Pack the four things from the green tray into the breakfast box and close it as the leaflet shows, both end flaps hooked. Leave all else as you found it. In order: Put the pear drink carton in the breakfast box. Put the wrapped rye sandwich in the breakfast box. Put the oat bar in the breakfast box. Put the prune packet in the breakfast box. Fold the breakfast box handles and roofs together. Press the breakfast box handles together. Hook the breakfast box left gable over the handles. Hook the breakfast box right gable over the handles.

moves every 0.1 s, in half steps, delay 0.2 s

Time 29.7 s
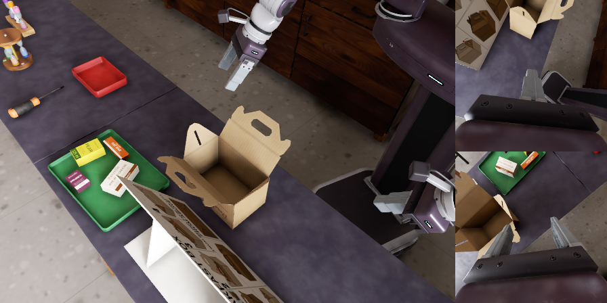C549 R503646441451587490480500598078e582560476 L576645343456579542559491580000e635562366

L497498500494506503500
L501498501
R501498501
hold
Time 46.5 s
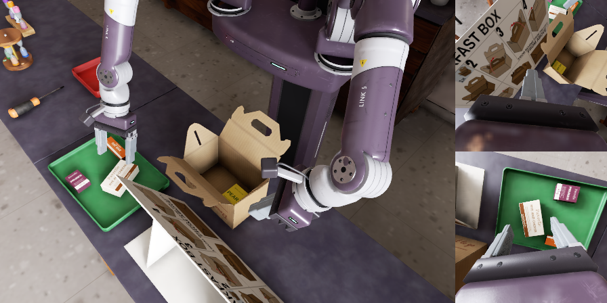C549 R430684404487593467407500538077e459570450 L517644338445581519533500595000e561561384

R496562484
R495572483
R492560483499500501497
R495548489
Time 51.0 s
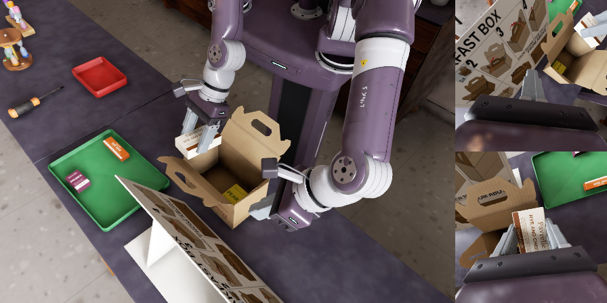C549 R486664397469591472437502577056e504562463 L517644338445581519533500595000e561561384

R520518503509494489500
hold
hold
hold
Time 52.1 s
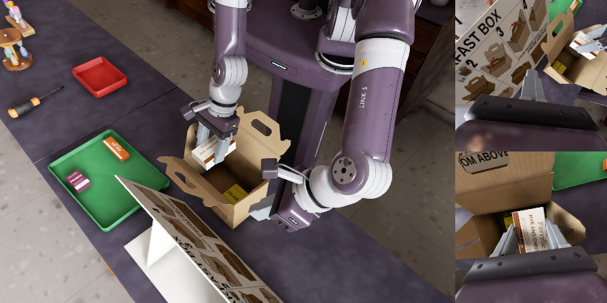C549 R493671397480596481432500573056e505564454 L517644338445581519533500595000e561561384

R500536503
R500574503
R500594506501500499500
R500590503
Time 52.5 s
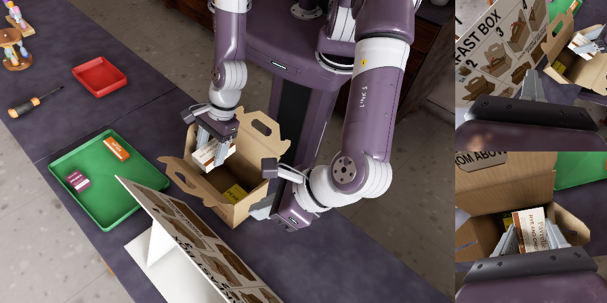C549 R493677397480596481432500573056e505566453 L517644338445581519533500595000e561561384

R500586503
R500576503
R500556503
R500540503500498500500
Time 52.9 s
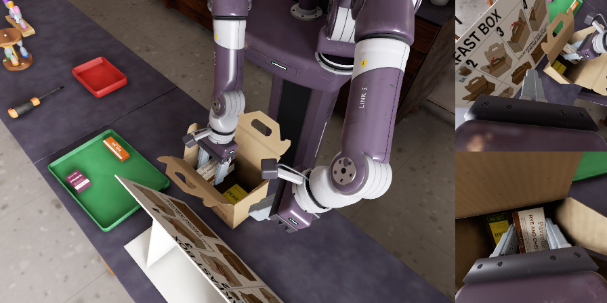C549 R493695397481596482432500573056e504581447 L517644338445581519533500595000e561561384

R500530503
R499524501
R500514503
R500504503499500499515
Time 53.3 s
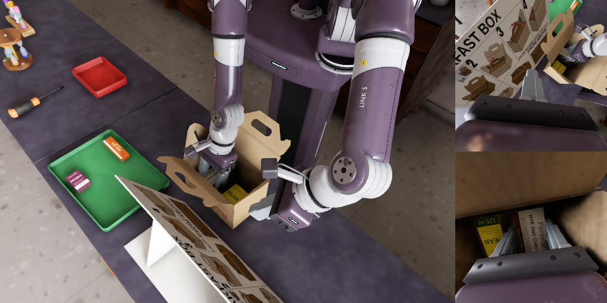C549 R493704397481597482431499573056e504589444 L517644338445581519533500595000e561561384

hold
hold
hold
hold
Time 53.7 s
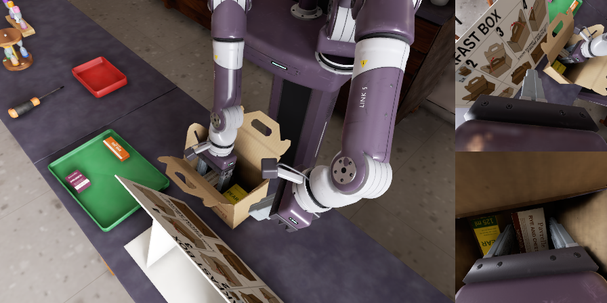C549 R493706397481597482431500573072e504591444 L517644338445581519533500595000e561561384

hold
R501452501499502501500e503466514 Le499504499
R504404502497502503500
R506372503497502506500
R504366507497504506500
R496364510497514506500
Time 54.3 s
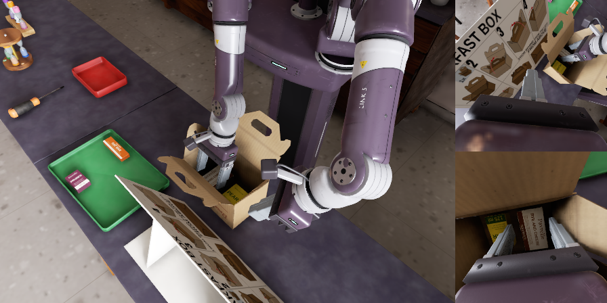C549 R493693397480596481432500573072e505584447 L517644338445581520533500595000e561561384

R483366514500526506500
R461374520503540506500
R439388528503552506476e484446541
R410420539501556507500
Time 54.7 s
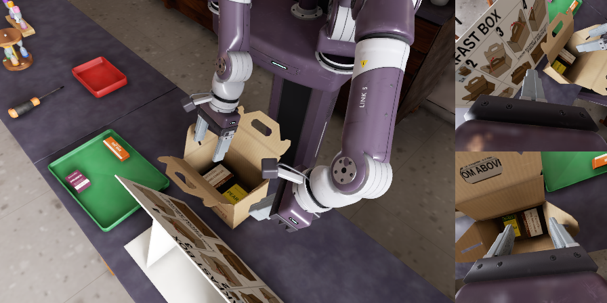C549 R491666399474595482442499581072e506563457 L517644338445581519533500595000e561561384

R387454550501558507500
R374478554501556507500
R372492557501554507500
R372498557501552507500
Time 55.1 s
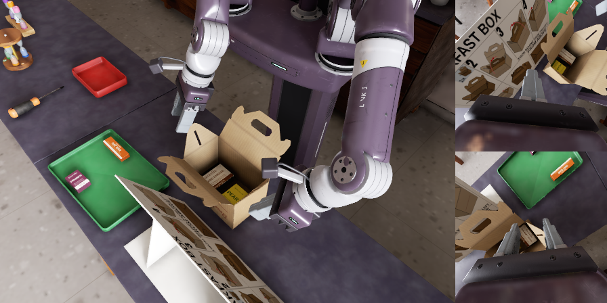C549 R472652407466594494478498597048e500555464 L517644338445581519533500595000e561562384

R373502558501552507500
R379520555501554507500
R386542551501558507500
R404572545501558507500
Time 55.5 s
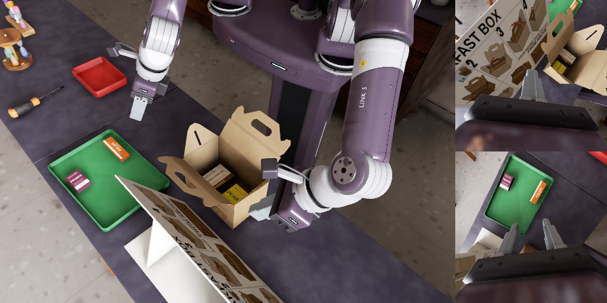C549 R445652418463592508515497599048e489556464 L517644338444581519533500595000e561561384

R423596538500556508500
R440610533500552508500
R453610529500546508500
R466588522500536506500
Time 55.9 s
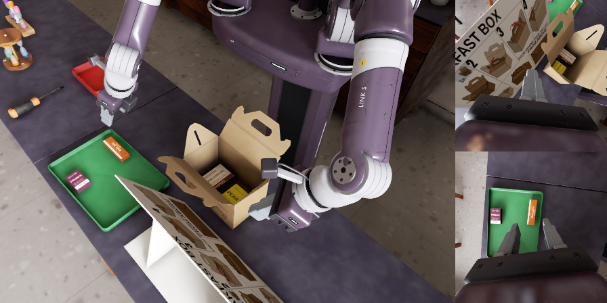C549 R427669426466591524553497585048e476569458 L516644338445581519533500595000e561561384

R477560517500524506500e471556484
R487528510498512504500e485526490
R496510504e493510496
Re497504497
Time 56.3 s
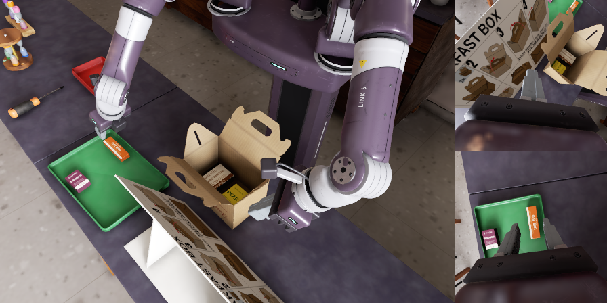C549 R420685429469590532571499571048e467585453 L516644338445581519533500595000e561561384

hold
hold
R491534511
R484570518500500500497
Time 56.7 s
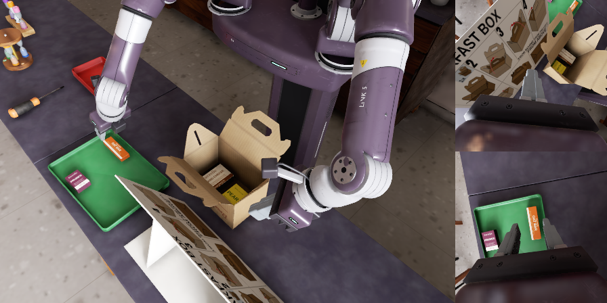C549 R420685429469590532571500570048e466586452 L517644338445581519533500595000e561561384

R483584522
R484574518497500500497
R487556515
R491538511499498501497
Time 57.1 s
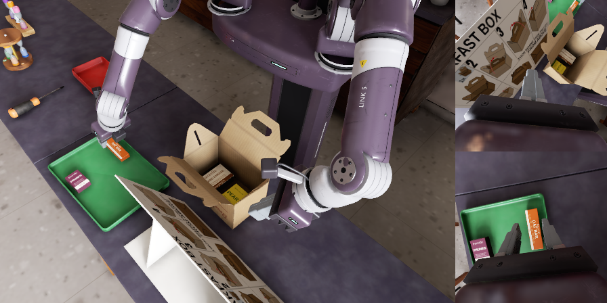C549 R417699432470590532571499570042e464595451 L516644338445581519533500595000e561561384

R497518506
R500504503
hold
R501500504500500500497
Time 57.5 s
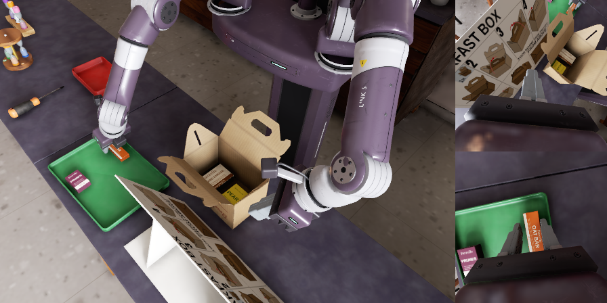C549 R415706433469590531571500570039e462603452 L517644338445581519533500595000e561561384

hold
R500498503500500500497
hold
R501498501500500500497
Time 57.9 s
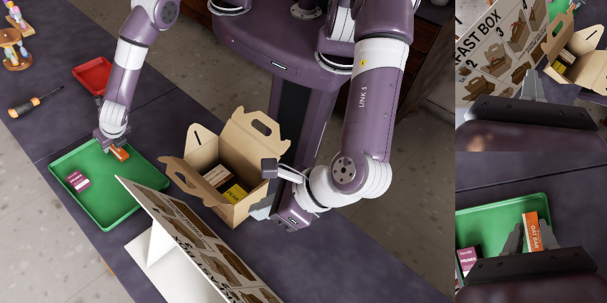C549 R415706434469590531571500570033e462603452 L517644338445581519533500595000e561561384

hold
R501500501500500500497
hold
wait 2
R504462499499496499500
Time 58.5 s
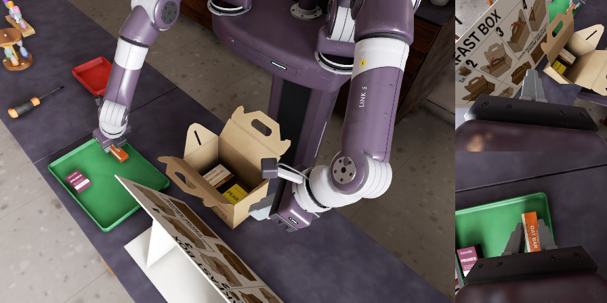C549 R415706433469590531571500570029e462603452 L517644338445581519533500595000e561561384

R511424495499488499500
R524396488499474499500
R539388482500462497500
R546380475500454497500
R550382474500452497500
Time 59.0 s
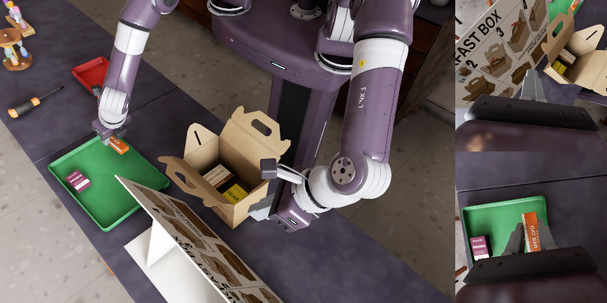C549 R418693432467590528564500577029e465590453 L516644338445581519533500595000e561561384

R554388473502452496500
R561394469502450496500
R579414461502446496500
R596436452500444497500
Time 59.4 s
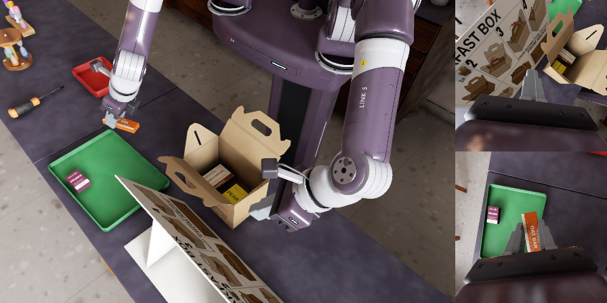C549 R428670426461591515535500594029e476567459 L517644338445581519533500595000e561561384

R609464448500448497500
R614484446502450496500e555484503
R619498444500450494500e552496497
R617506446500450494500
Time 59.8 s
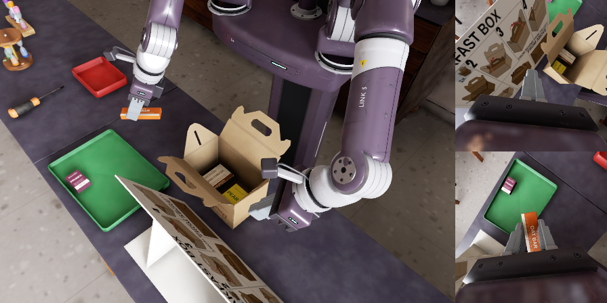C549 R447656417459591500498499600029e488555463 L517644338445581519533500595000e561561384

R617520449499450496500
R613536450499448496500
R603554454499450496500
R590564461499454496500
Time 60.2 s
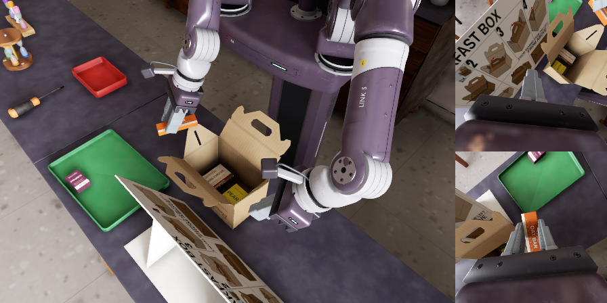C549 R471658406463592487463498593029e499555461 L517644338445581519533500595000e561562384

R567556472499464496500
R544540483499474496500
R521520493
R508506500499494499500
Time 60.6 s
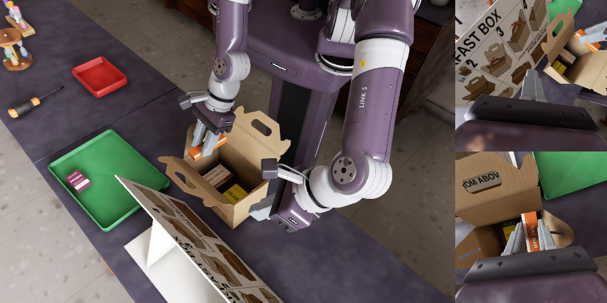C549 R489670397470593477436499577029e506563455 L517644338445581519533500595000e561562384

hold
hold
R500530500
R500564500
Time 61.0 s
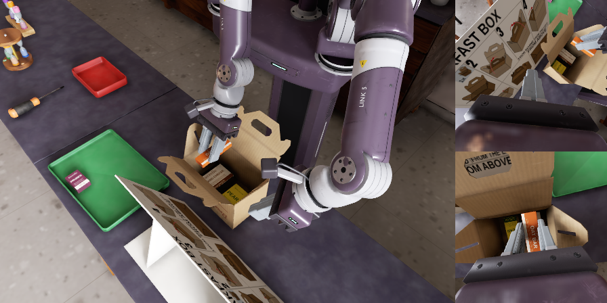C549 R492672396473593475432500573029e506565454 L517644338445581519533500595000e561561384

R500580503
R500576503
R501566504
R501552504
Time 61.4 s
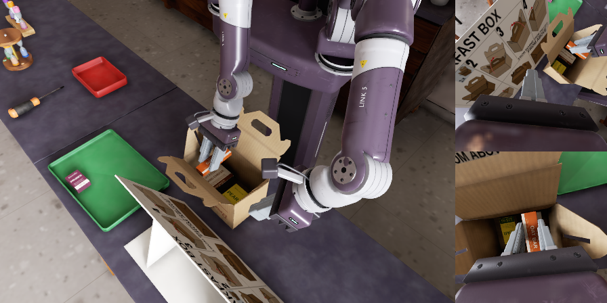C549 R492683396473593475432500573029e507573450 L517644338445581519533500595000e561562384

R500536503497500500500
R499528501
R500524503
R501520501
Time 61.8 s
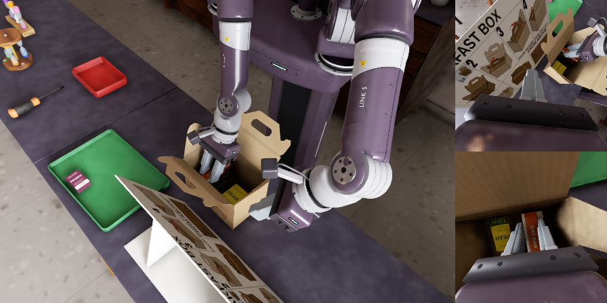C549 R492695396473593475432500573029e507583448 L517644338445581519533500595000e561561384

R501512501
R500504503500500500514
hold
hold
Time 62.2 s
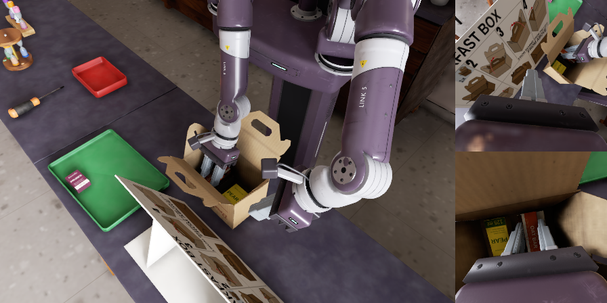C549 R492699395473593474432500573030e507587448 L517644338445581519533500595000e561561384

hold
hold
hold
R503448506497500503500
R501398507494500506500
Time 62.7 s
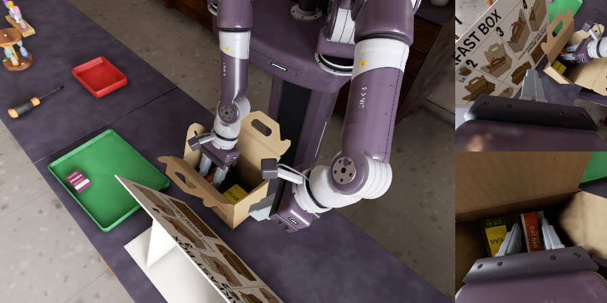C549 R492699396473593474432500573044e507587448 L517644338445581519533500595000e561562384

R493370507491500511500
R476372509487498515500e502418562
R442382506478498524500e490446579 Le499500499
R411396502473498529537e480468580 Le499498499
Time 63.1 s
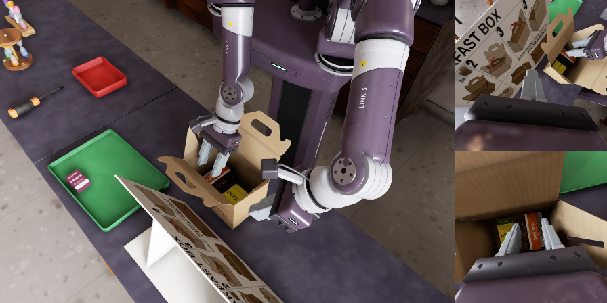C549 R492683396469591471432501573044e508574454 L517644338445581520533500595000e561561384

R388418502475498529500e469478557
R375438506480498525500e461482535
R370464506486498517500e453492515
R368486507491498508500e445500503
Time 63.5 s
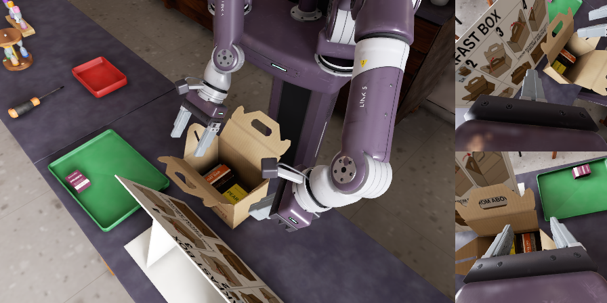C549 R476662397456578456430501571081e504566469 L517644338445581519533500595000e561561384

R370506511497498503500e438512493
R370520514501498499500e434526492 Le500498500
R375540514507496493500
R382554513511496492500
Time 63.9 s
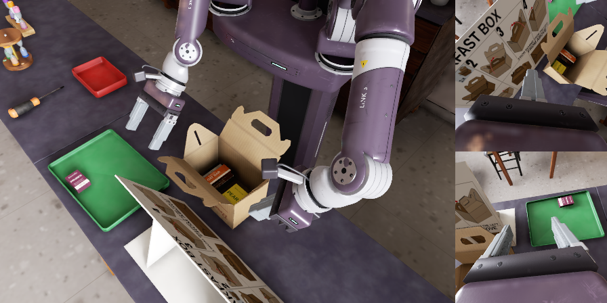C549 R449658397451571450428501570081e492565470 L517644338444581519533500595000e561561384

R388566513513498490500
R392570515513498488500
R405564514513498488500
R415556512512498489500
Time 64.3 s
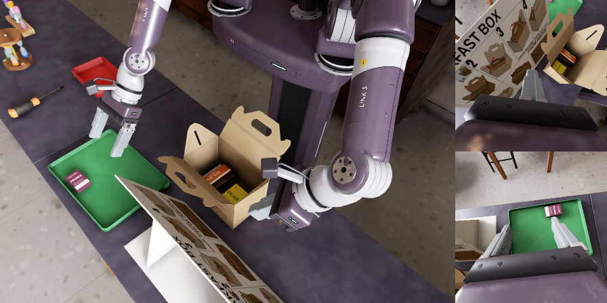C549 R424669399457578454427500568081e476573465 L517644338444581519532500595000e561560384

R428546511509498492500
R442538509507498493500
R462526506
R483512505501500499500
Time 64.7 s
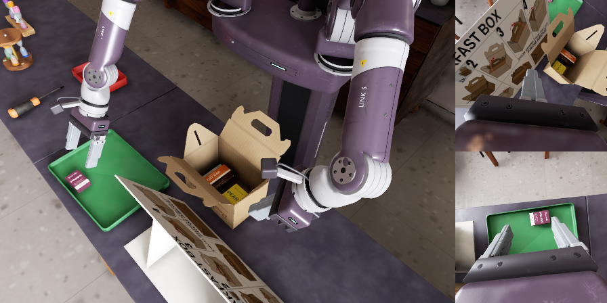C549 R406682401465585461425500567081e457579456 L516644338445581519532500595000e561560384

hold
hold
hold
hold
